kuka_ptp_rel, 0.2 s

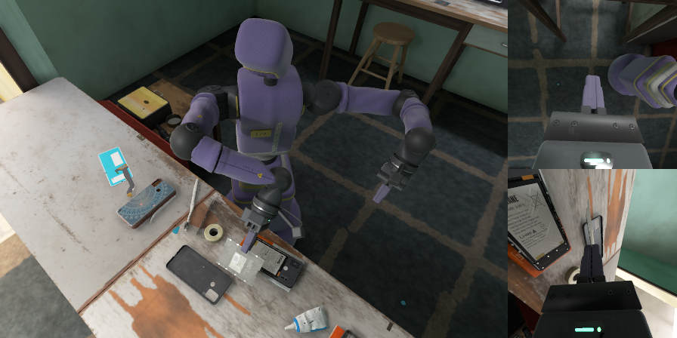R joints 125 17 -115 102 64 -94 32, 479 -96 85, 61 -47 -64, 51 -39 77, 0. L joints 64 85 -36 112 105 -79 -23, 377 262 94, 32 -39 -87, -77 -64 0, 0. Torso joints 174. Camera 772 -109 759, -62 6 -79, 9 100 0

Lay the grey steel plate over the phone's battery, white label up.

R: PTP_REL {A1 -1.42, A2 -6.63, A3 2.59, A4 -2.39, A5 1.88, A6 -3.34, A7 2.96}
L: PTP_REL {A1 0.05, A2 -0.07, A3 0.01, A4 0.09, A5 -0.08, A6 -0.06, A7 0.15}
L: GRIP(1.1)
